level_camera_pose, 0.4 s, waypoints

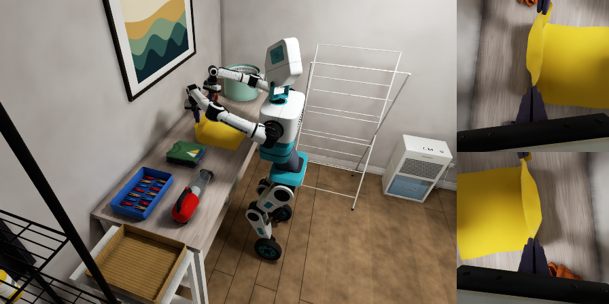R -133 974 1758, -10 99 -12, -80 0 60, 2. L -211 971 1560, 2 97 24, 99 1 -11, 2. Base. Camera 1111, 0 62 78, 100 0 0
R467743689490599488420500560002 L447743640502597524599501489002 B500500500

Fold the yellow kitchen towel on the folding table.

R477739685495599489410500544001 L459739636505598517596500472000
